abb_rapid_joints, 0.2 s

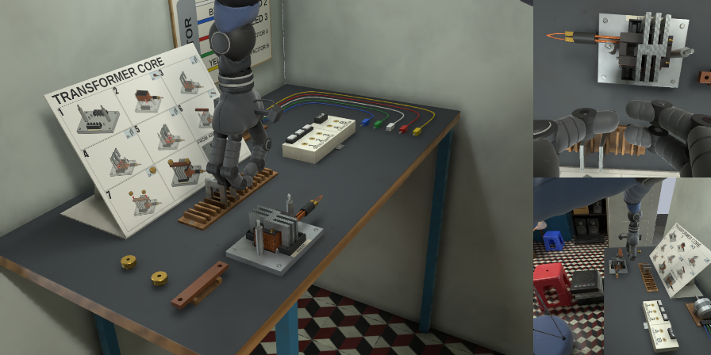R joints -14 113 2 121 -67 13 94, 529 -590 920, -1 1 -100, 84 55 0, 6, tips 0 -15 159, 15 13 160, -15 13 160. Torso joints 620. Camera 833 262 1390, -34 -82 -46, -92 40 -5
MoveAbsJ [-14.3,113.4,2.3,121.3,-67.2,13.2,94.2], vmax, fine, tool0;
g_MoveTo 5.9;
Set_thumb [0.0,-15.1,159.2];
Set_index [15.2,13.0,160.2];
Set_middle [-15.2,13.5,160.3];
Set_torso [620.5];

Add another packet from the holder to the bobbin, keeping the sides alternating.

MoveAbsJ [-13.4,113.5,-0.5,115.9,-66.9,14.1,88.4], vmax, fine, tool0;
g_MoveTo 6.0;
Set_thumb [0.0,-15.4,159.2];
Set_index [15.2,13.2,160.1];
Set_middle [-15.2,13.1,160.3];
